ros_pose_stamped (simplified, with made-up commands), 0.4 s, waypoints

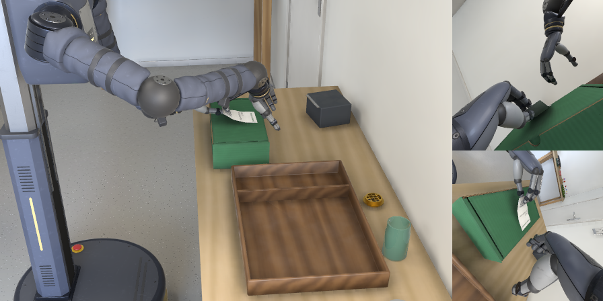R 622 -85 950, 48 3 -88, -23 97 -9, 85, tips 15 -3 124, 21 97 126, 4 97 125, -13 97 121, -28 98 106. L 491 46 918, 85 3 -52, -52 -1 -85, 0, tips 15 -42 124, 21 -53 125, 4 -53 125, -12 -50 121, -28 -50 110. Base. Camera 473 -1646 1786, 1 86 -51, 100 -2 -2
right_pose: {position: {x: 0.6217, y: -0.0849, z: 0.9505}, orientation: {x: -0.123, y: 0.961, z: -0.016, w: 0.248}}
right_gripper: {position: 0.0851}
right_thumb: {thumb_x: 0.0147, thumb_y: -0.0034, thumb_z: 0.1244}
right_index: {index_x: 0.0212, index_y: 0.0967, index_z: 0.1256}
right_middle: {middle_x: 0.0037, middle_y: 0.0968, middle_z: 0.1250}
right_ring: {ring_x: -0.0128, ring_y: 0.0973, ring_z: 0.1212}
right_little: {little_x: -0.0278, little_y: 0.0976, little_z: 0.1058}
left_pose: {position: {x: 0.4907, y: 0.0456, z: 0.9183}, orientation: {x: -0.627, y: 0.608, z: -0.337, w: 0.352}}
left_gripper: {position: 0.0000}
left_thumb: {thumb_x: 0.0154, thumb_y: -0.0417, thumb_z: 0.1239}
left_index: {index_x: 0.0209, index_y: -0.0535, index_z: 0.1251}
left_middle: {middle_x: 0.0042, middle_y: -0.0527, middle_z: 0.1252}
left_ring: {ring_x: -0.0120, ring_y: -0.0502, ring_z: 0.1207}
left_little: {little_x: -0.0280, little_y: -0.0504, little_z: 0.1096}
base: {forward: 0.0000, left: 0.0000, turn_left: 0.000}

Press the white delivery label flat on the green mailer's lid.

right_pose: {position: {x: 0.6219, y: -0.0849, z: 0.9505}, orientation: {x: -0.123, y: 0.961, z: -0.016, w: 0.248}}
right_gripper: {position: 0.0853}
right_thumb: {thumb_x: 0.0145, thumb_y: -0.0033, thumb_z: 0.1244}
right_ring: {ring_x: -0.0128, ring_y: 0.0975, ring_z: 0.1212}
right_little: {little_x: -0.0278, little_y: 0.0970, little_z: 0.1055}
left_pose: {position: {x: 0.4889, y: 0.0458, z: 0.9134}, orientation: {x: -0.627, y: 0.608, z: -0.337, w: 0.352}}
left_gripper: {position: 0.0001}
left_thumb: {thumb_x: 0.0174, thumb_y: -0.0507, thumb_z: 0.1209}
left_index: {index_x: 0.0206, index_y: -0.0486, index_z: 0.1232}
left_middle: {middle_x: 0.0044, middle_y: -0.0493, middle_z: 0.1236}
left_ring: {ring_x: -0.0119, ring_y: -0.0498, ring_z: 0.1210}
left_little: {little_x: -0.0279, little_y: -0.0503, little_z: 0.1096}
base: {forward: -0.0001, left: 0.0000, turn_left: 0.000}
